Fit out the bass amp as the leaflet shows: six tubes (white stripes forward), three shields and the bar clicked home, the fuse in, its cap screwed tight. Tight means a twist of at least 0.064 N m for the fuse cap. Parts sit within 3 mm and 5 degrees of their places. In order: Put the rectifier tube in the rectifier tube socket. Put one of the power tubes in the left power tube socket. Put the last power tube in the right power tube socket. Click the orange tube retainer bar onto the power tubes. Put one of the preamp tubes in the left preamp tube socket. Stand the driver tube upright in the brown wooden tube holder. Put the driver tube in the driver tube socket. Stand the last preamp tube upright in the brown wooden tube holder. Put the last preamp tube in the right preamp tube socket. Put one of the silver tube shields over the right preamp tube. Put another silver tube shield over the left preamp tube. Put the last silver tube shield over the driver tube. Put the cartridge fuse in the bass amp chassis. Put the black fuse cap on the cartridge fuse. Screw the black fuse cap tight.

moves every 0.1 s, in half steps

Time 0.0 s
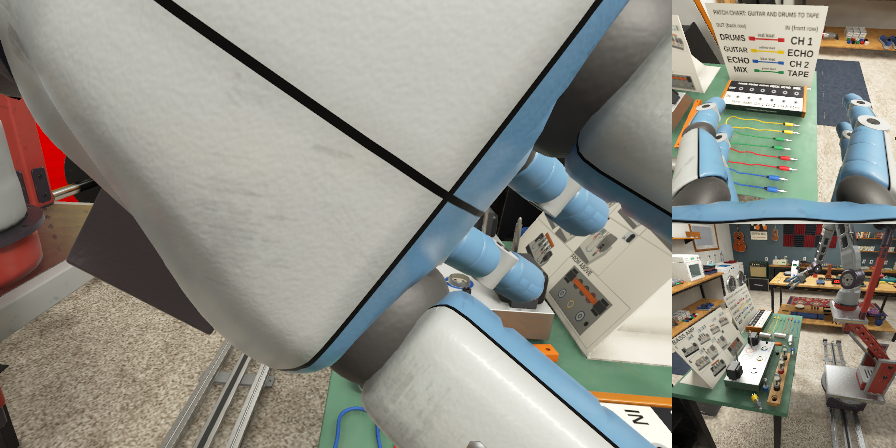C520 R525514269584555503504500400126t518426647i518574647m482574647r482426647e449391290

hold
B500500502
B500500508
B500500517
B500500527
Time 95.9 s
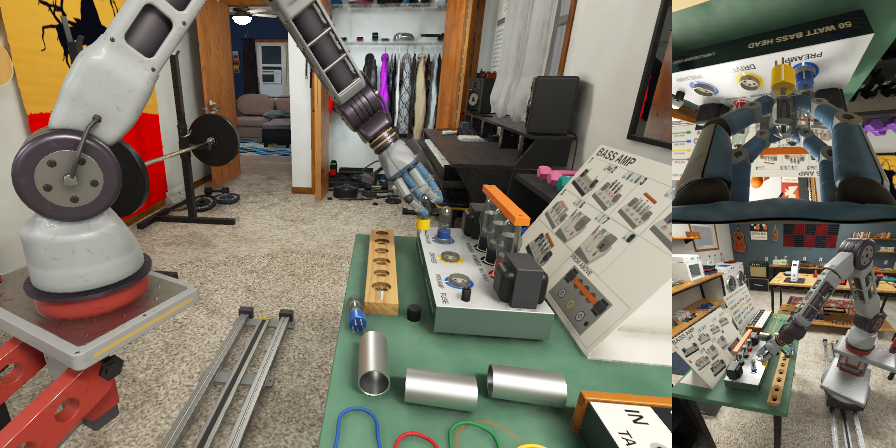C520 R552558449563576484526499596020t519481646i518518646m482505641r482495641e456444425

R549494403499474503500
R545502410498478501500i501458474m500473482r500527482
R535512437498484501500i501458474
R520518461500490500500i501458474
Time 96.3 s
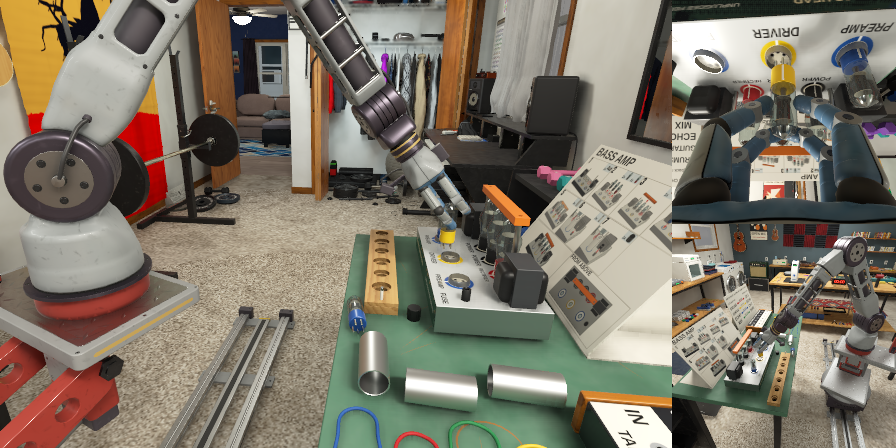C520 R560559433564577492513500599020t519481646i518518646m482505641r482495641e459443414

R509514484500496500500i501458474
Ri502458474
Ri502458474
R500500500i502458474
Ri502458474
Rt499531484i502458474
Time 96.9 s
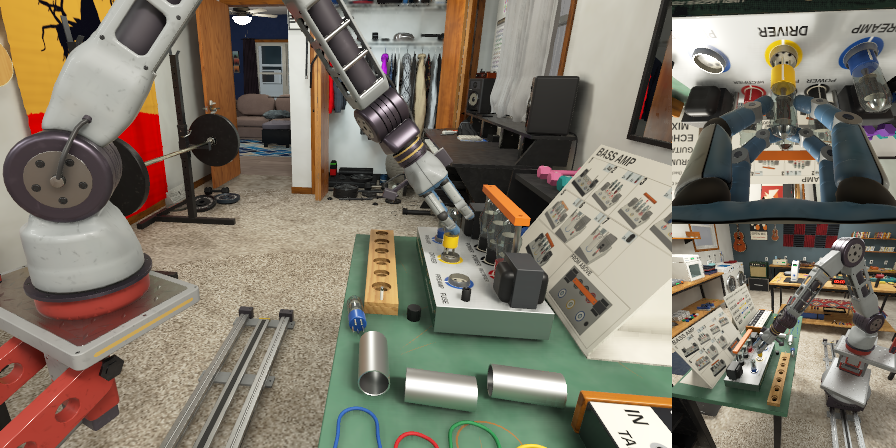C520 R561561432564576493511500599020t519481646i518518646m482505641r482495641e461444413

Ri502458474
Ri502458474
Ri502458474
R502504499i502458474
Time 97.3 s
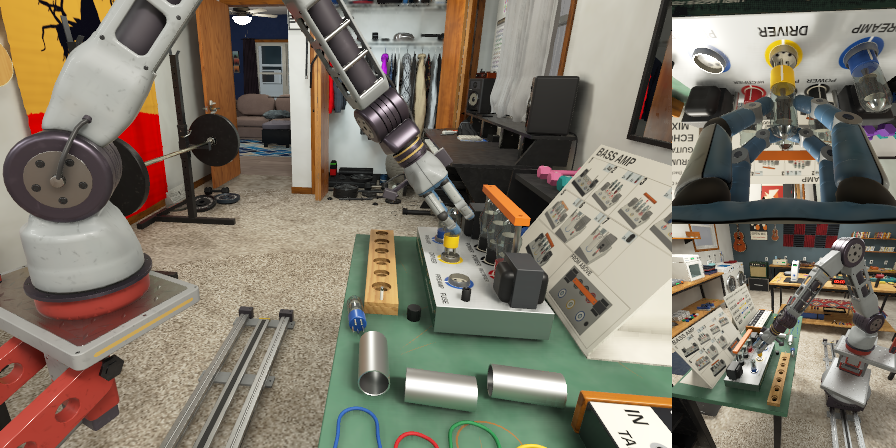C520 R561561432564576493512500599020t518481646i518518646m482505641r482495641e461444413

R503512501i502458474
R503518501i502458474
R503518501500498500500i502458474
R502514499i502458474
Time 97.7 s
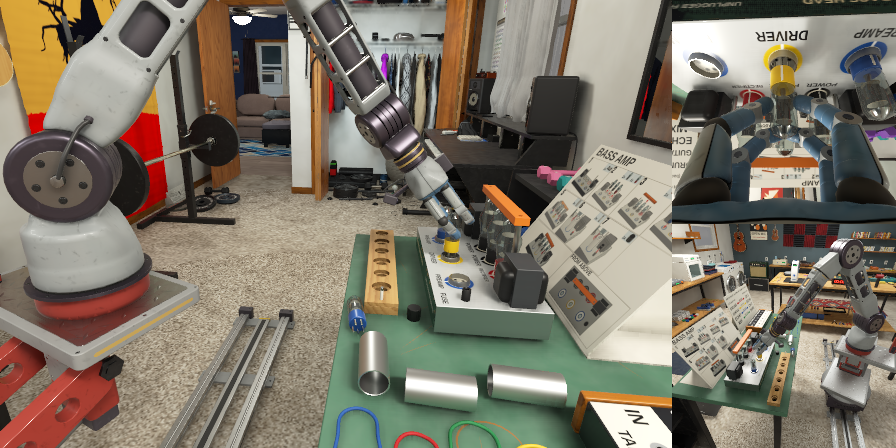C520 R562564432564576493511500599020t517481646i518518646m482505641r482495641e463445414

R502514499i502458474
R500510500i502458474
Rt501531484i502457474
Ri502458474
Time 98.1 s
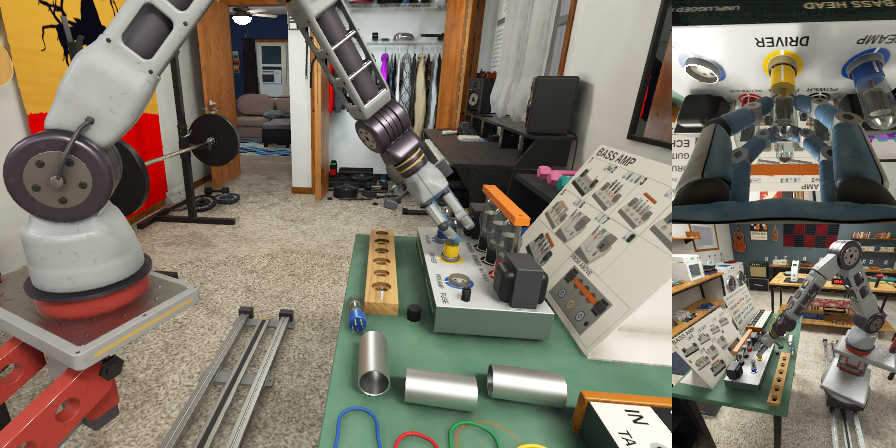C520 R562566432564576493511500599020t518481646i518518646m482505641r482495641e464446414

Ri502458474
Ri502458474
R500502500i502458474
Ri502458474
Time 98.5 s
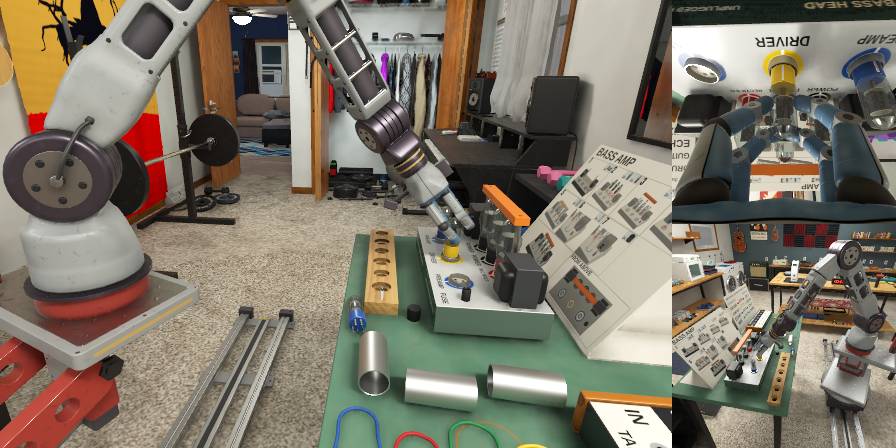C520 R562566432564576493511500599020t519481646i518518646m482505641r482495641e464446414

Ri502458474
Ri502458474
Ri502458474
R500506500i502458474
R500514500i502458474
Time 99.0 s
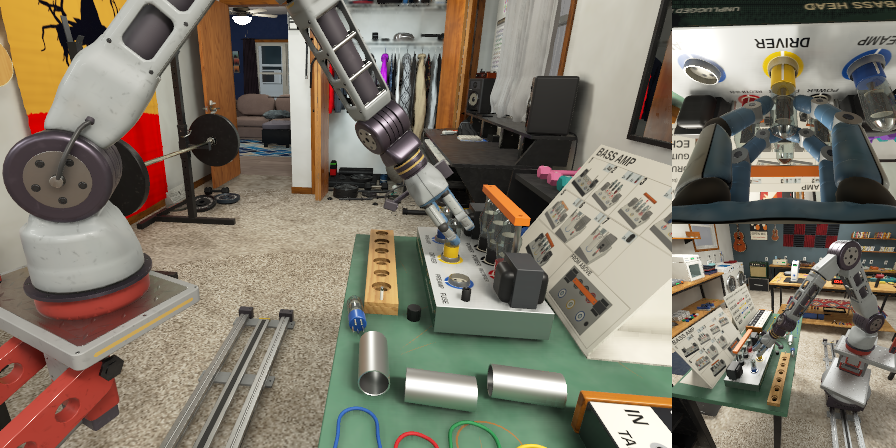C520 R562567432564576493511500599020t519481646i518518646m482505641r482495641e465446414

R502520499i502458474
R504518499i502458474
R504522499i502458474
R504524499501500502500i502458474
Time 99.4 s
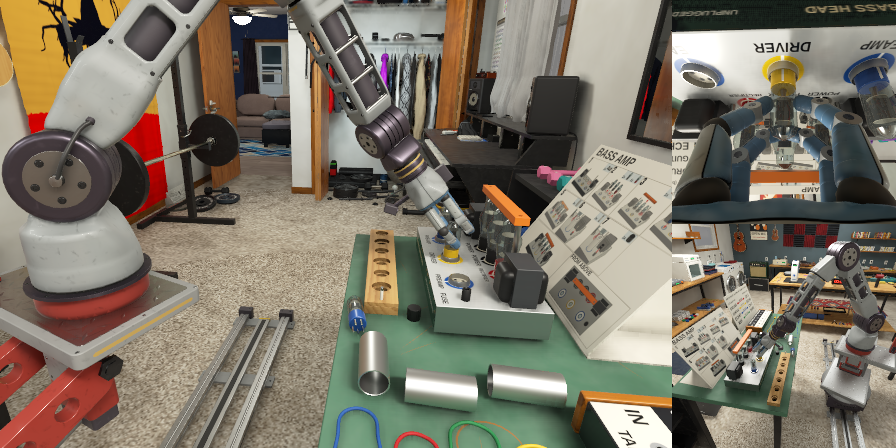C520 R562568432564576493511500599020t518482646i518518646m482505641r482495641e466447414

hold
hold
hold
hold
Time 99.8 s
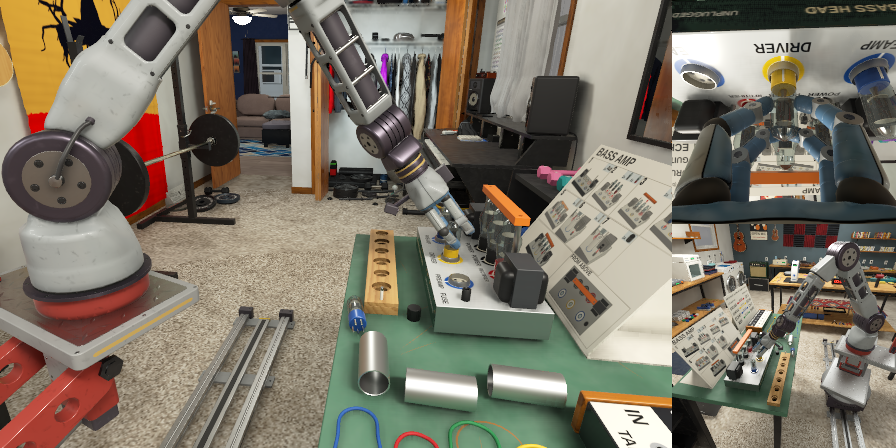C520 R562568432564577494511499599020t518482645i518519645m482505641r482495641e466448414

R503514501
R500506500
R498502501
R498500501t500523489i500466483m500479487r500521487
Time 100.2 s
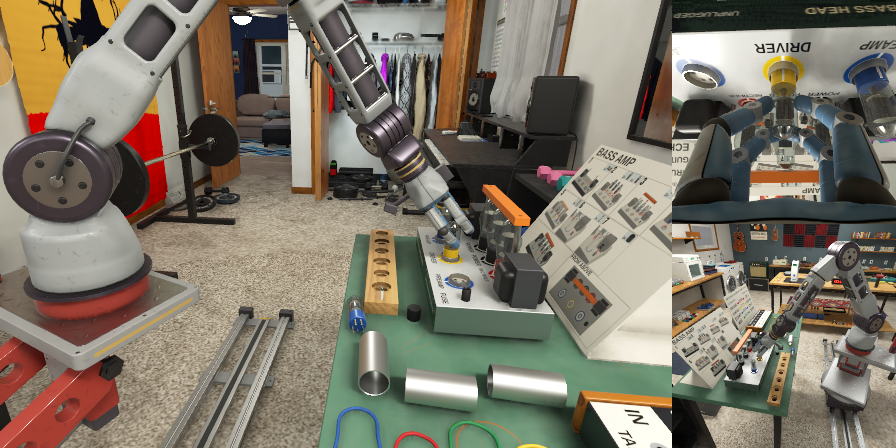C520 R562568432564577493511500599020t518482646i518519646m482505641r482495641e466447414

Rt500508497i500487496m500492496r500508496
Rt499500500i500499500m500500501r500500501
Rt500499500i500500499m500501500r500499500
Ri500500499
Rm500500499r500500499
Rt500498500i500502500m500502500r500498500
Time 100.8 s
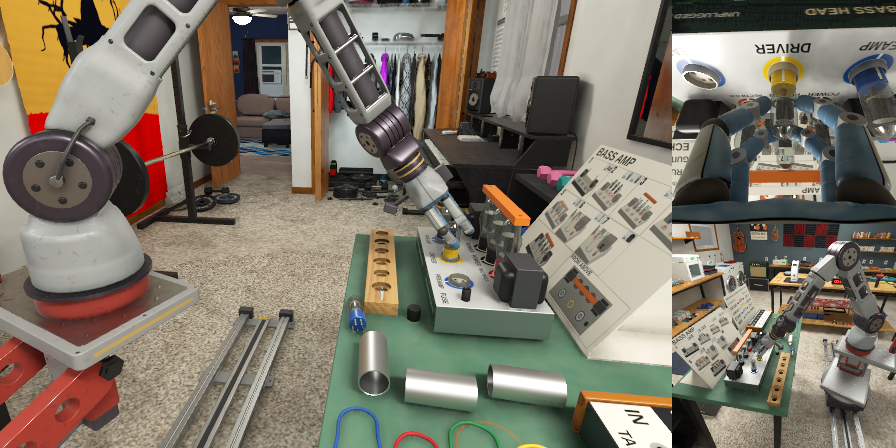C520 R562568432564577493511500599026t518479646i518521646m482508642r482493642e465447414

Rt500493500i500506501m500510502r500490502
Rt500491500i500507501m500515503r500485503
Rt500495500i500504500m500514503r500486503
Rt500500501i500501500m500510502r500490502
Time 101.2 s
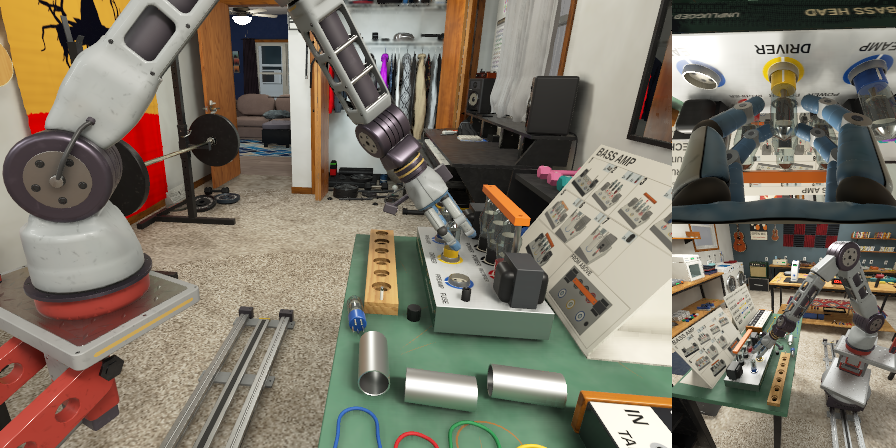C520 R562568432564577493511500599039t518471646i518527646m482522645r482479645e466447414

Rm500506502r500494502
hold
Rr500498501
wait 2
R492478501
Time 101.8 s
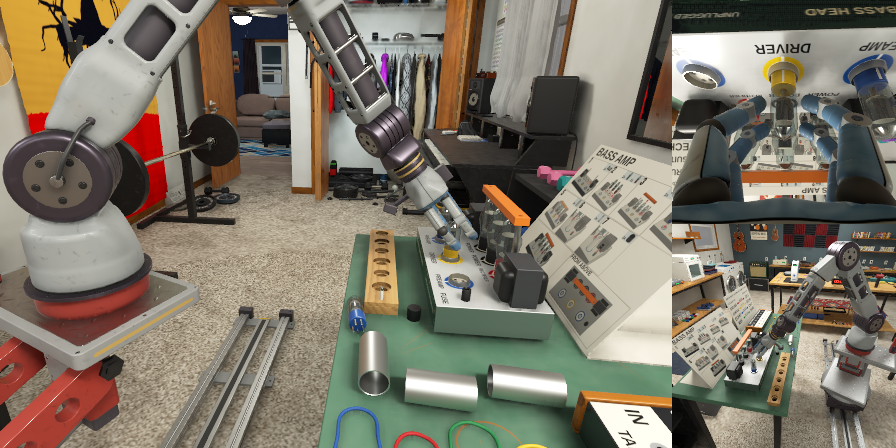C520 R562568432564577493511500599037t518473647i518527646m482526647r482474647e465447414

R484456501500502500500t500502500i500499500m500499500r500501500
R472444499501508497500t500504499i500497499m500496499r500504499
R465454497501514496500t500501500i500498500m500499500r500501500
R454474490502524493500
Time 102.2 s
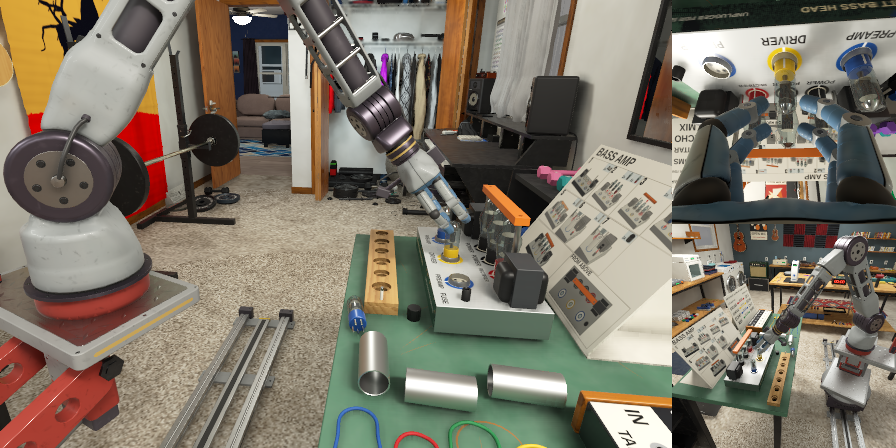C520 R557559432565576491515499599033t518476647i518525646m482524646r482476646e457441413

R451494485503534490500
R446510478504538488500
R443514477504540488500
R442518473502540489500
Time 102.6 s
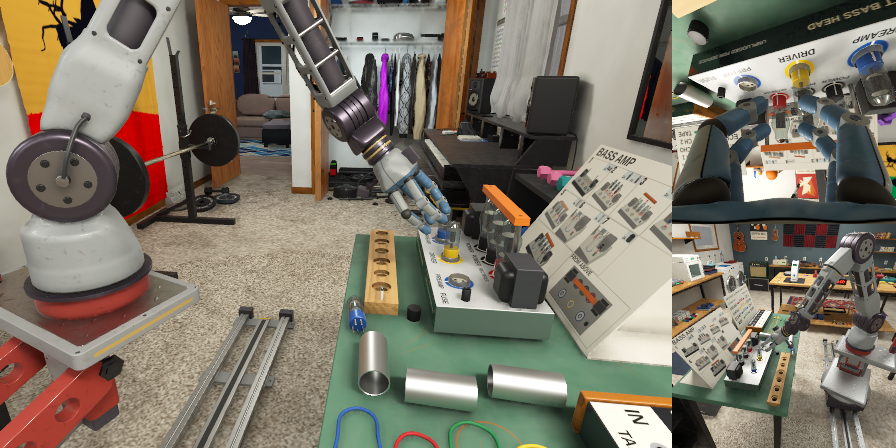C520 R546559427566571477539494592034t518475647i518525646m482525647r482475647e453440415

R442520473502538489500
R443522471504538488500
R443522469504538488500
R443524469502540489500
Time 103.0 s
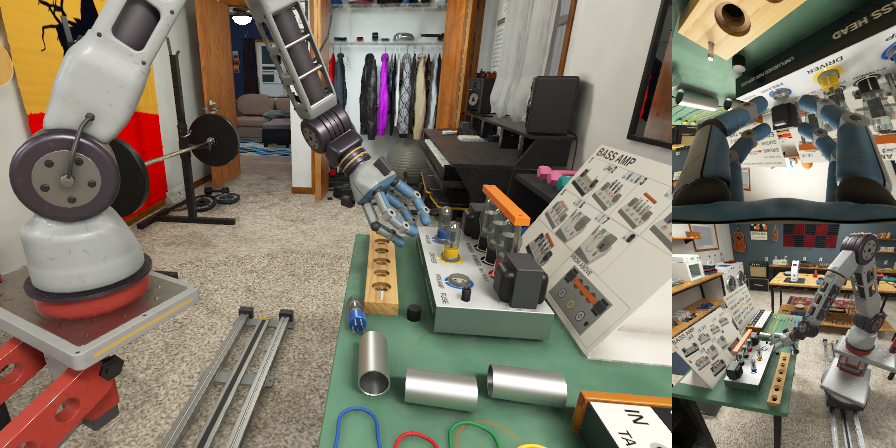C520 R534563421563567461561487578034t518475647i518525646m482525647r482475647e452440420

R445524468502540489500
R448526471504538488500
R448526471504538488500
R449526473504538488500
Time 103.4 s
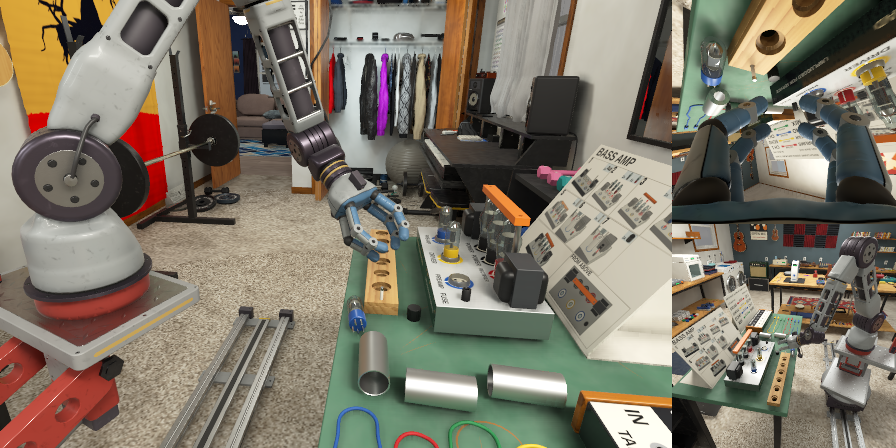C520 R523568415556563447578479558034t518475647i518525646m482525647r482475647e454443425

R450524473504538488500
R453524474504538488500
R456522477502540489500
R459522478502540489500
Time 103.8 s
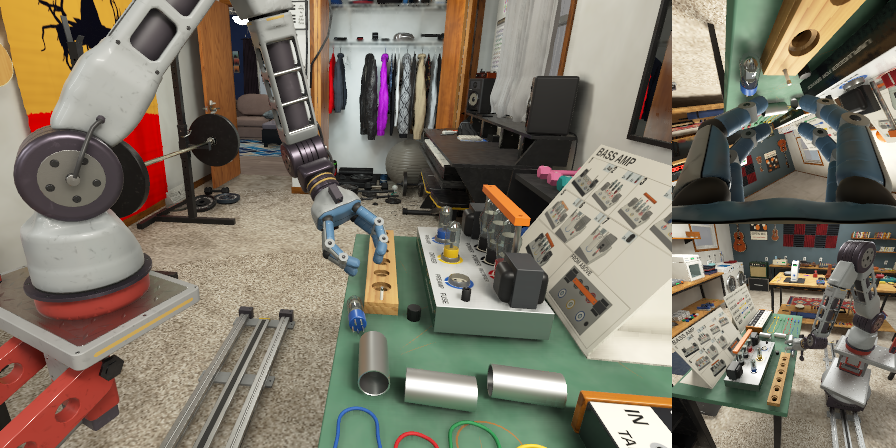C520 R513573409546561435589471535034t518475647i518525646m482525647r482475647e457447429

R462520481504538488500
R463520483504536488500
R468518486505534490500
R480520486504526492500
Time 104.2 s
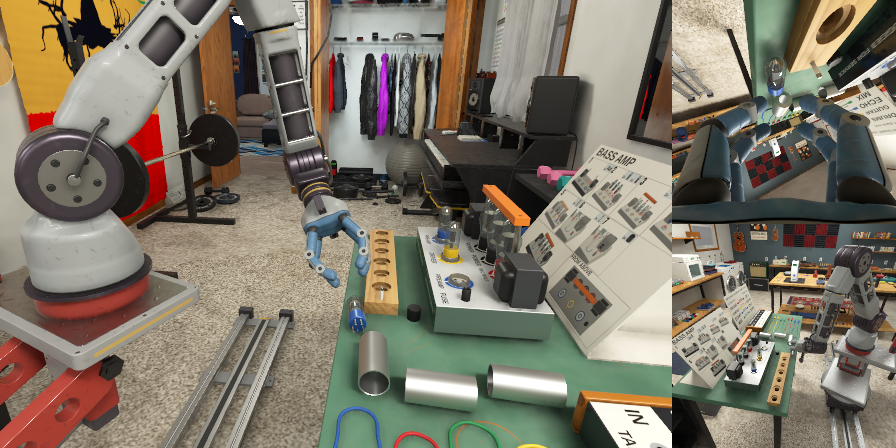C520 R505577405533560427592462510034t518475647i518525646m482525647r482475647e460450432

R492520488502516495500
R497514492
hold
R502500499
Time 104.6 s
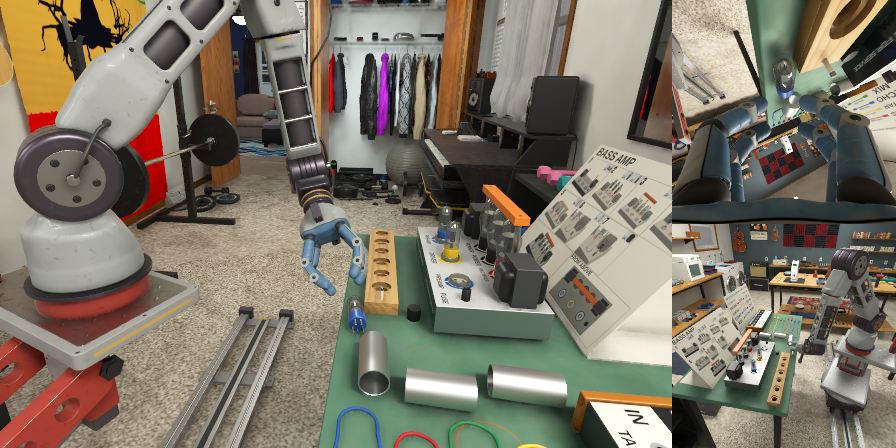C520 R504580404529560425592460504034t518475647i518525646m482525647r482475647e462452433

hold
hold
hold
R506510494
R513522487497502499500
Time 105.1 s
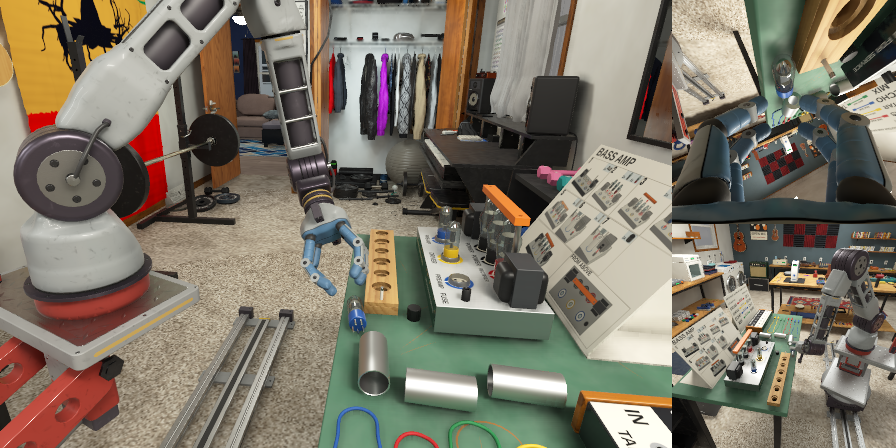C520 R504580403529560425592460504034t518475647i518525646m482525647r482475647e463453433

R517532481
R518532483500500500500
R514528485
R509524489
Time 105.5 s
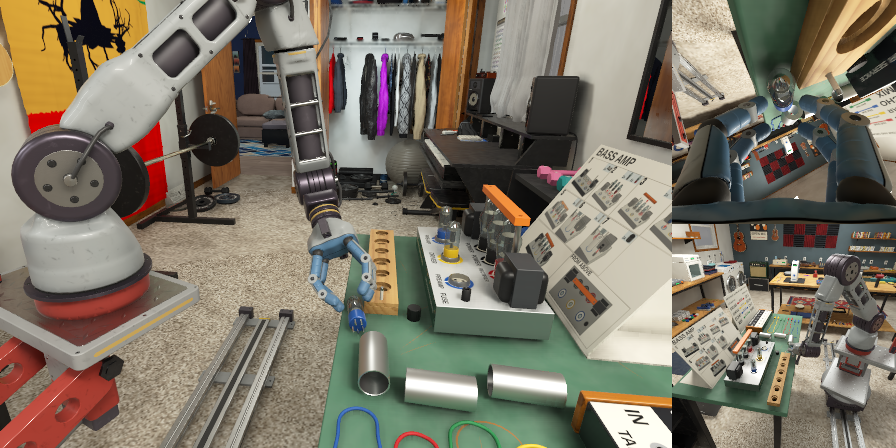C520 R508586400528559425592460503034t518475647i518525646m482525647r482475647e469458433

R504514494
R503506497
hold
Rt501504500i500497500m500497500r500503500
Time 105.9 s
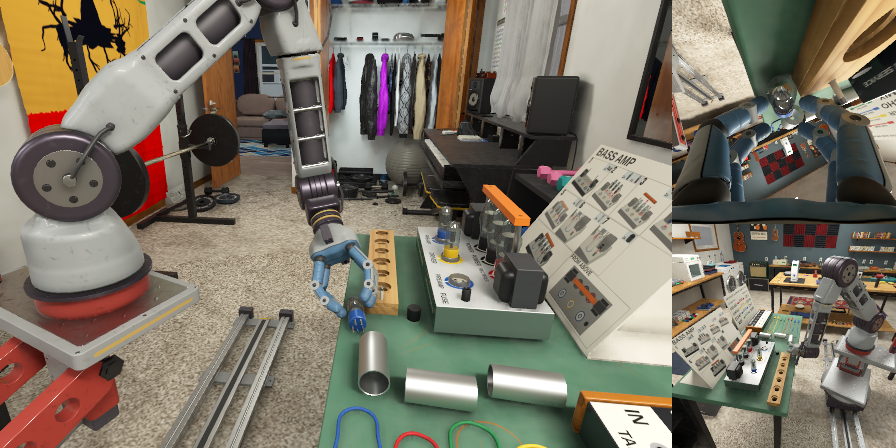C520 R508588399529559425592460503033t518475647i518525646m482525647r482476647e471460433

Rt501507500i500494500m500493500r500507500
Rt500510500i500491500m500490500r500510500
Rt500505500i500489500m500490500r500510500
Rt500500499i500501500m500495500r500505500
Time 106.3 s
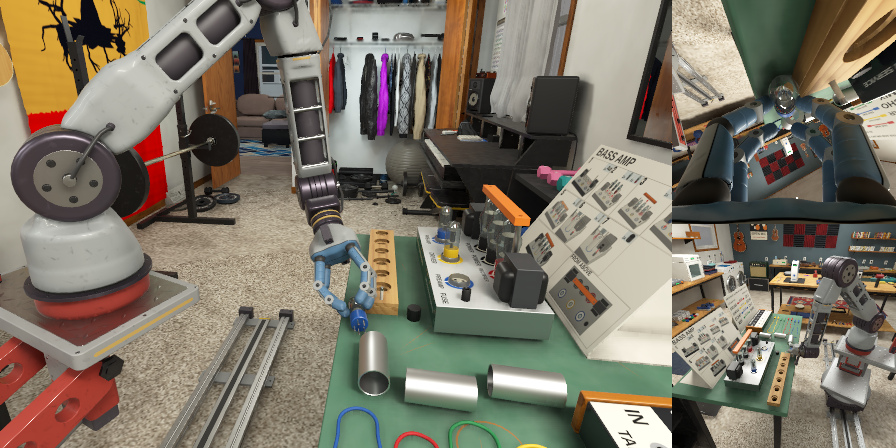C520 R508588399529559425592460503023t518481648i518520648m482514647r482486647e471460433

Rt500504499i500497499m500499500
Rt500512495i500486494m500490495r500510495
Rt500520493i500474490m500480490r500520490
Rt500523490i500468485m500475486r500525486
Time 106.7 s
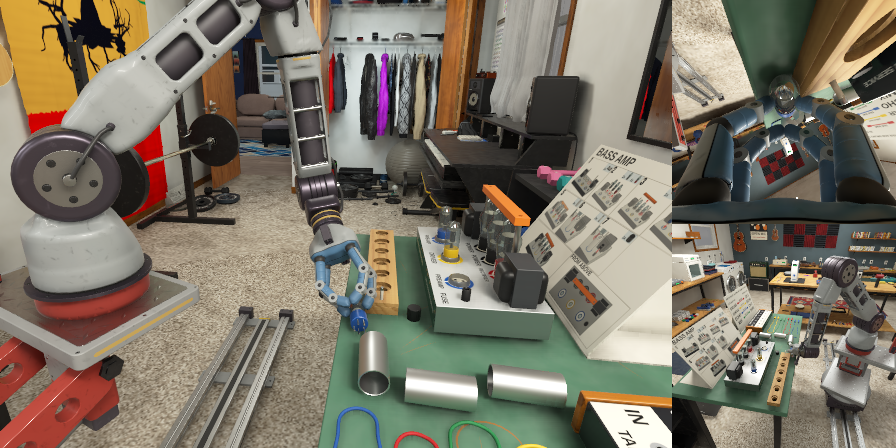C520 R508588399529559425592460503021t518483647i518520647m482506643r482495643e471460433

Rm500482490r500518490
hold
hold
R500494500
R500482500
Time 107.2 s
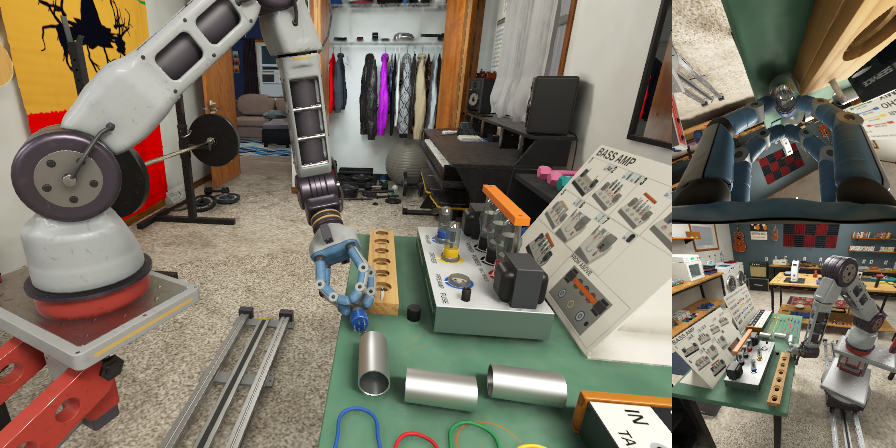C520 R508587399529559425592460503020t518483647i518520647m482505642r482495642e471459433

R500474500
R500474500
R500480500
hold
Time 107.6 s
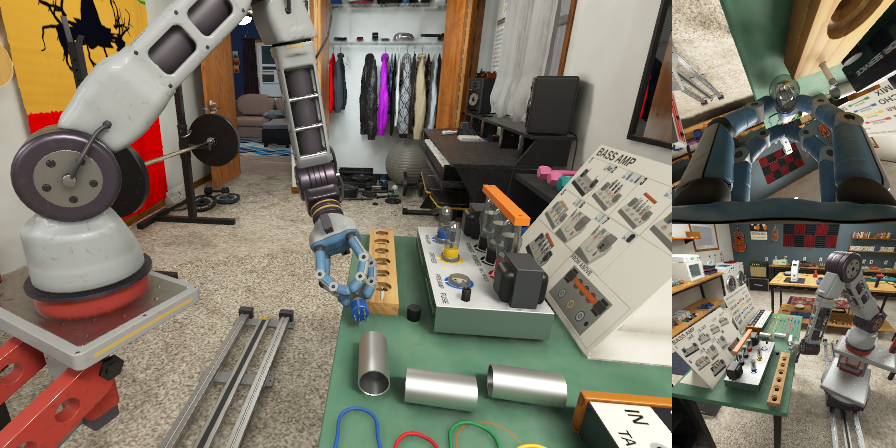C520 R508583399529559425592460503020t518483647i518520647m482505642r482495642e467455431

hold
hold
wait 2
R510484511504498505500
R520468523512494511500
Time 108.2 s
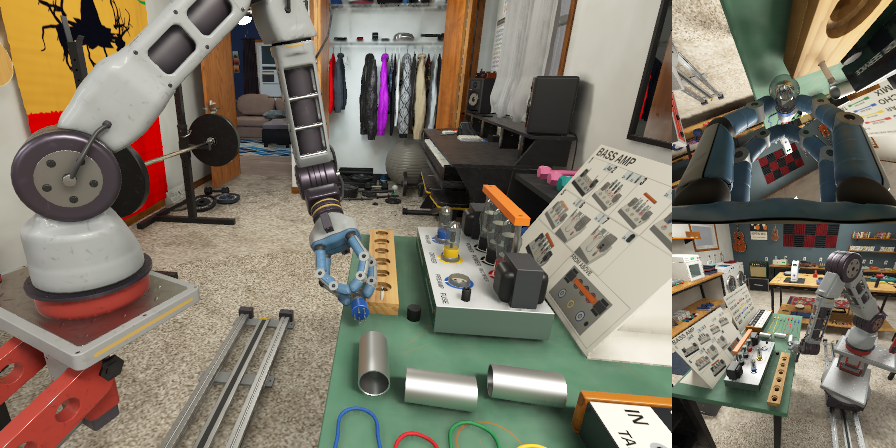C520 R509582400528560425592461504020t518483647i518520647m482505642r482495642e467454430

R527454531520492516500
R531454534526490521500
R528456533529488522500
R527464529531488521500
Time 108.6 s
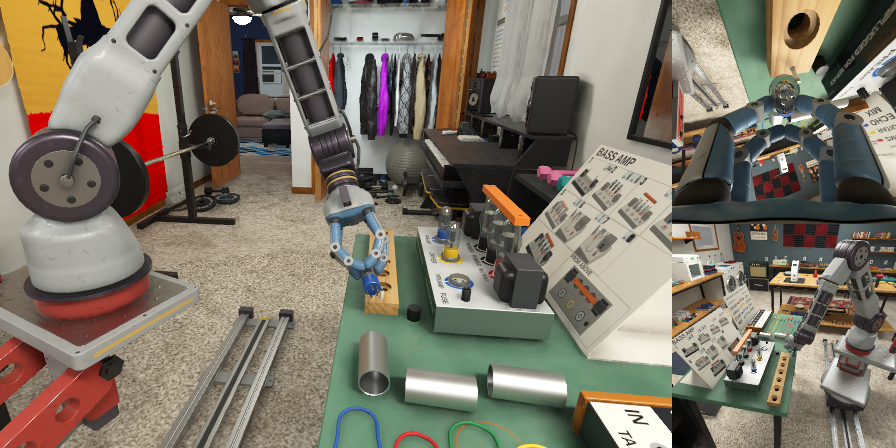C520 R515573406524575438596473505020t518483647i518520647m482505642r482495642e458445421

R521472524531488521500
R520478521532488519500
R515484518534488518500
R514488516534488518500
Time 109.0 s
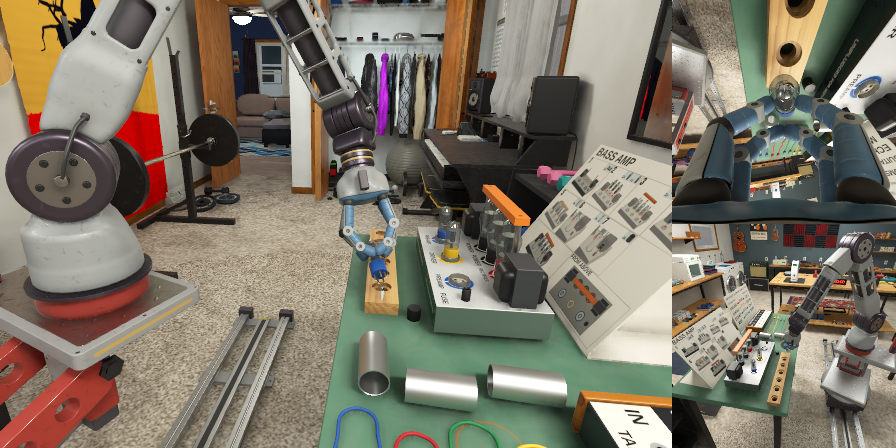C520 R518569412518589458598484508020t518483647i518520647m482505642r482495642e454439413

R512492517534488518500
R512494515534488518500
R511500513534486518500
R511502513535486515500
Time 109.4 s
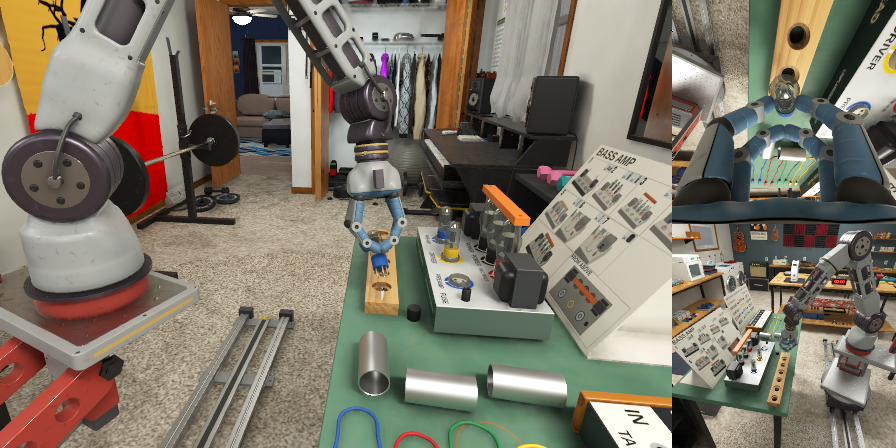C520 R521568415509598481599494515020t518483647i518520647m482505642r482495642e453438407

R509504514535488515500
R508506512535488515500
R510508511535486515500
R508508512535486515500
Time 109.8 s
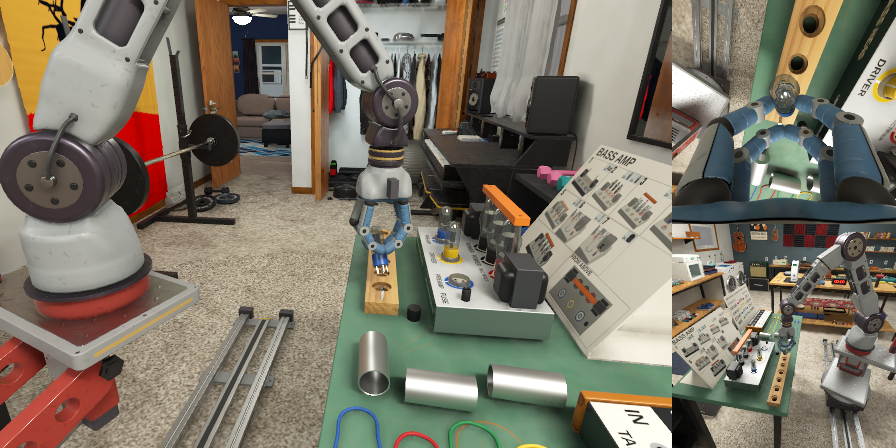C520 R522569419499600505597500523020t518483647i518520647m482505642r482495642e458439402

R509510514535486515500
R509512514534488514500
R511512513536488513500
R511512513536486513500
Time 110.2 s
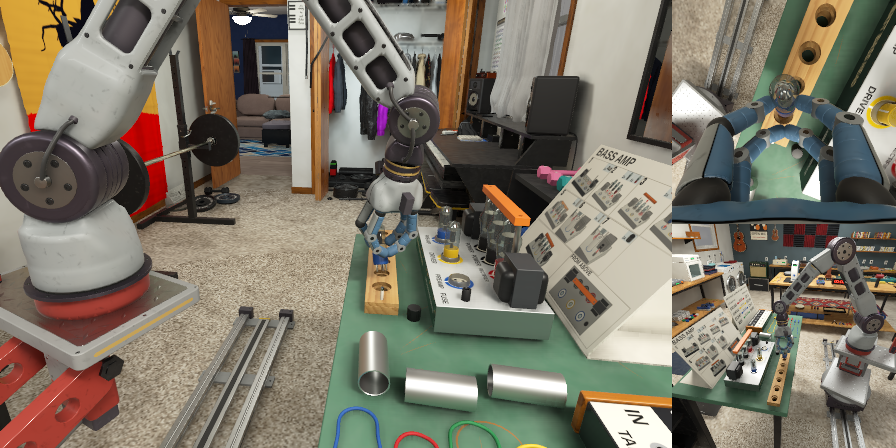C520 R524571422488595528595503532020t518483647i518520647m482505642r482495642e466444397

R512516515536486513500
R512516515534486514500
R512516515534486512500
R511516513531488510500
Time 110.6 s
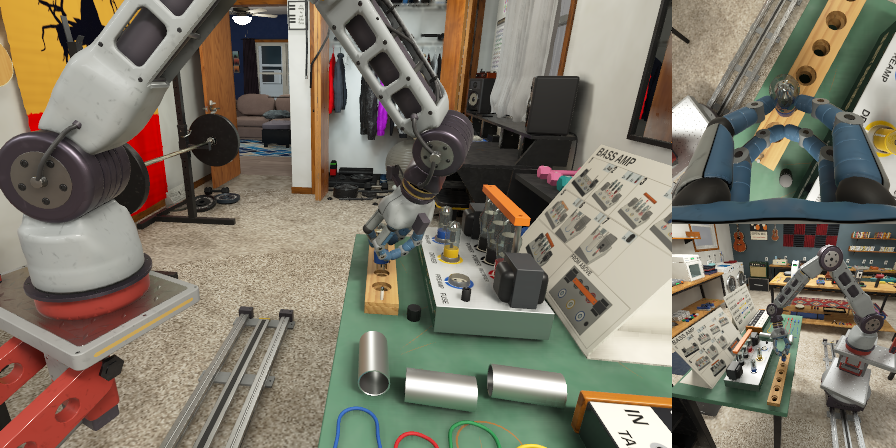C520 R526574426476584548591502542020t518483647i518520647m482505642r482495642e476452393

R508518510524490509500
R504520507515494506500
R501514504
R500506500503500501500
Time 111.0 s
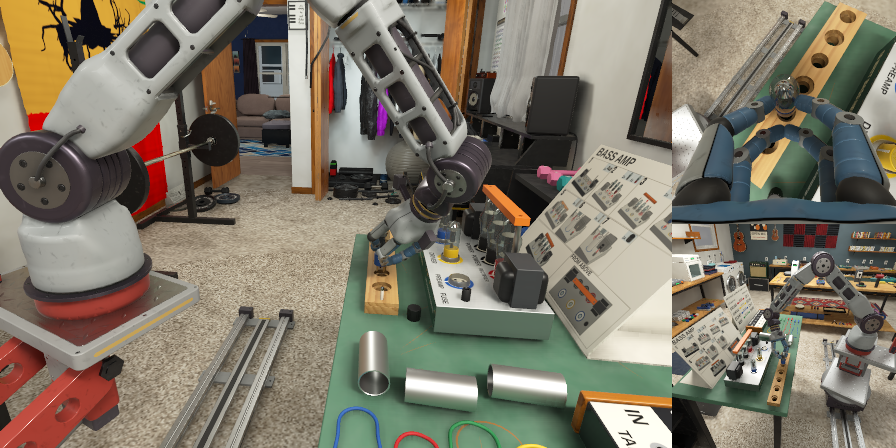C520 R527577428470577556589501547020t518483647i518520647m482505642r482495642e482459391

hold
hold
hold
R499506498500506500500
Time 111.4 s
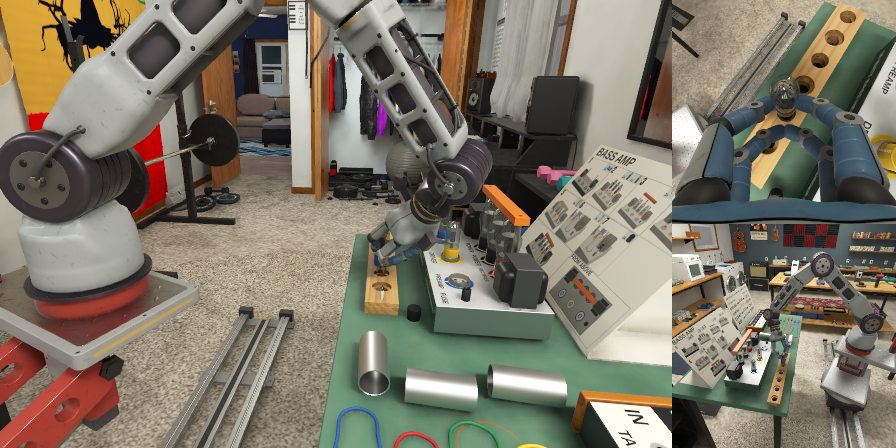C520 R527577427470577557589501546020t518483647i518520647m482505642r482495642e483459391

R499512496500512500500
R499518496503516501500
R499518496503516501500
R499518496500512500500
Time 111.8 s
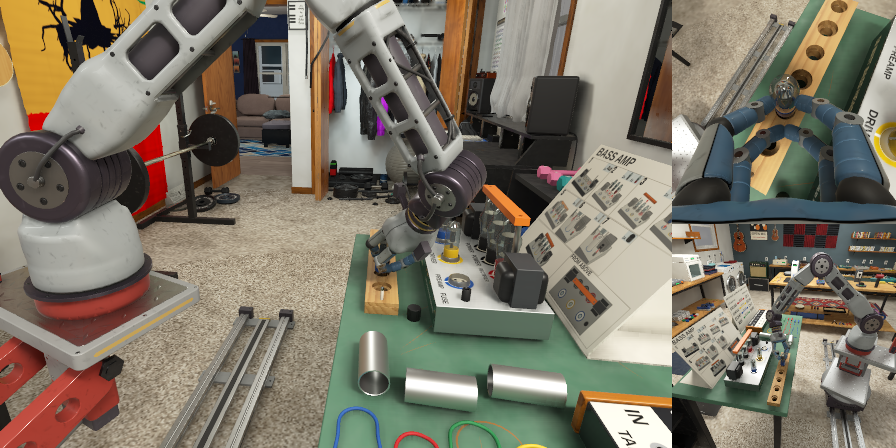C520 R527580427475576560593501537020t518483647i518520647m482505642r482495642e483459389

R497516499500506500500
R500516500
R500514500
hold
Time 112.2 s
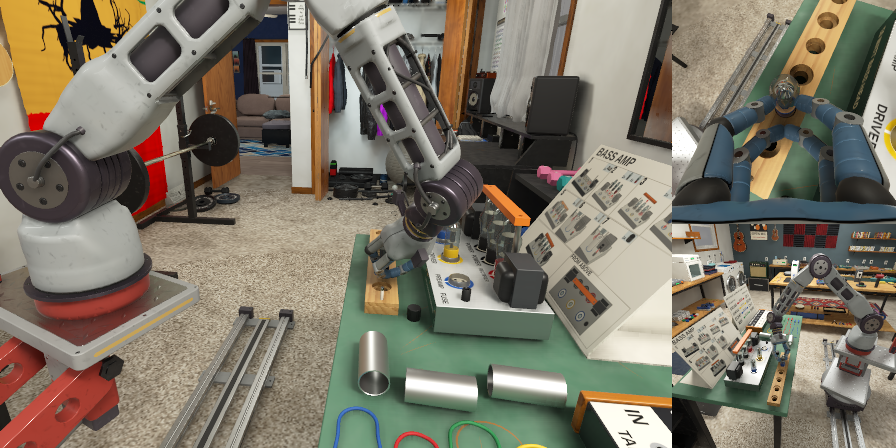C520 R527584427476576561594501535020t518483647i518520647m482505642r482495642e484461389

hold
R500500500
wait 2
Rt500511496i500483494m500491496r500509496
Rt500499500i500499500m500499500r500501500
Ri500501500m500501500r500499500
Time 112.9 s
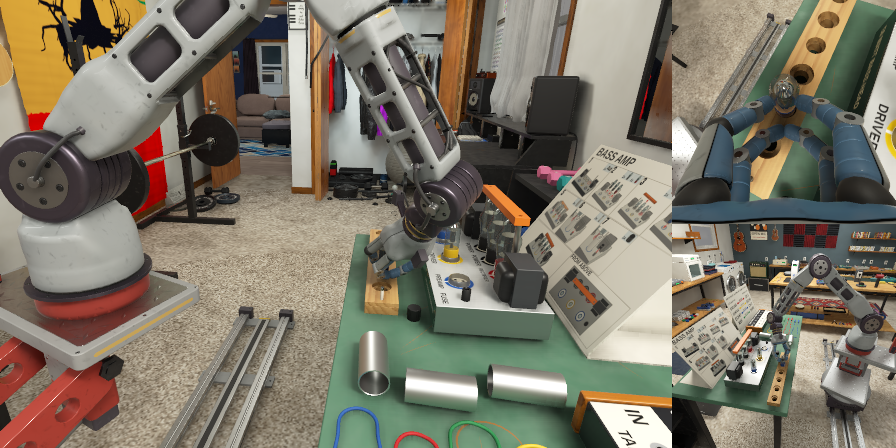C520 R527584427476576561594501535023t518482647i518521647m482507643r482494643e484461389

hold
Rt500500499i500500499m500500499r500500499
Rt500499500i500501500m500501500r500499500
Rt500496500i500504500m500505501r500495501
Rt500492500i500508500m500514502r500486502
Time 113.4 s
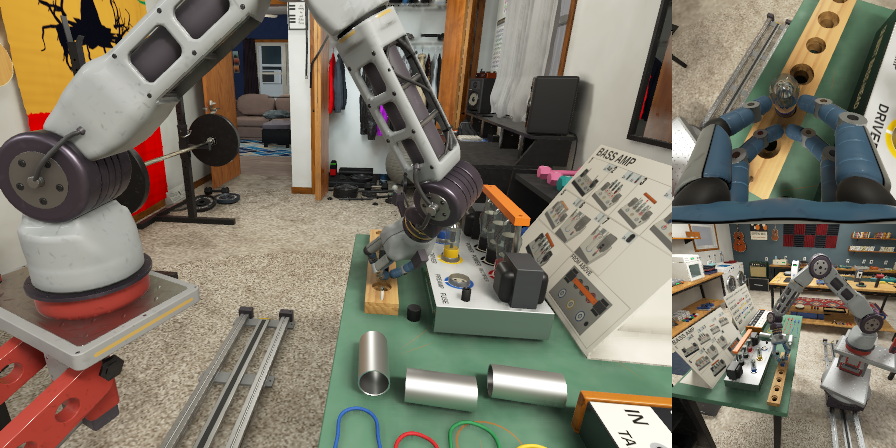C520 R527584427476576561594501535030t518478647i518524647m482510643r482490644e484461389

Rt500492500i500508500m500516503r500483503
Rt500496499i500504499m500513502r500486502
Rt500499500i500500499m500508502
Ri500498500r500496501
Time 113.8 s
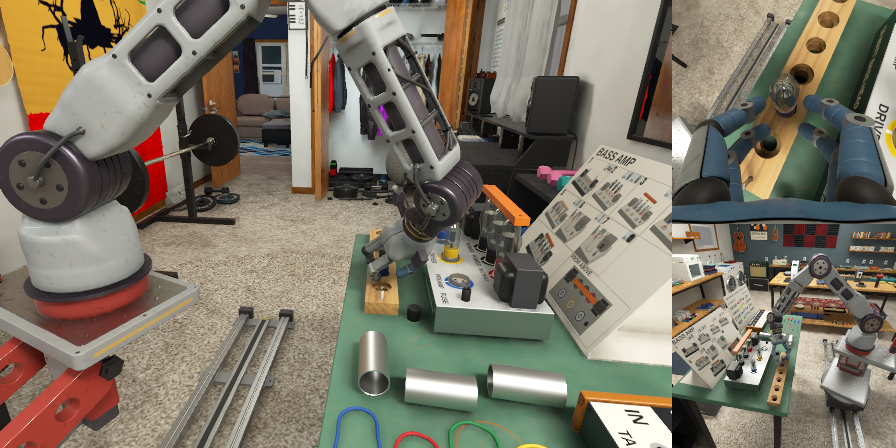C520 R527584427476576561594501535040t518473647i518529646m482525646r482475646e484461389

R501500502497500497500
R503498501490496495500m500502500
R503494503480492492500i500499500m500501500r500499500
R504492505475488488500
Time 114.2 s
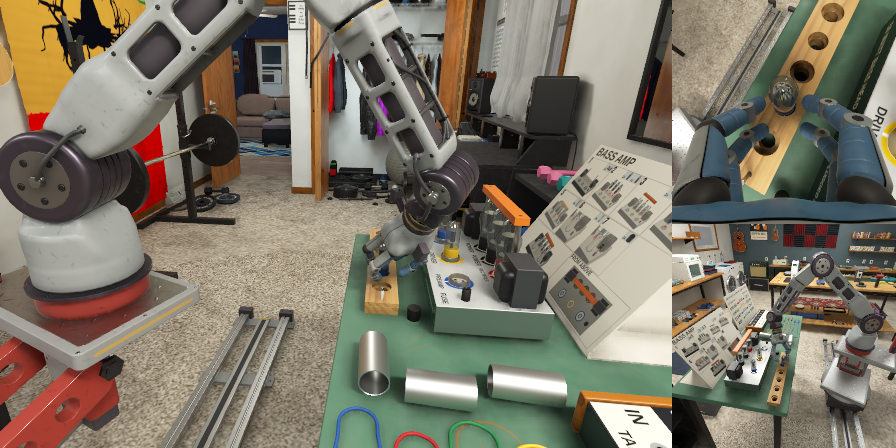C520 R527583427478582553592500539039t518473647i518528647m482527647r482473647e483459391

R503492508469486483500
R503492508466484482500
R502490506466484482500
R502492506466484482500
